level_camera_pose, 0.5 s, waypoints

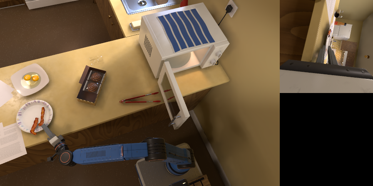R -477 1345 371, -68 20 71, -14 -98 14, 13. Camera 1367, 8 90 42, 100 -9 0
R381836343432520571486402514013

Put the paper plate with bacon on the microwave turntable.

R381836343432520571486402514010
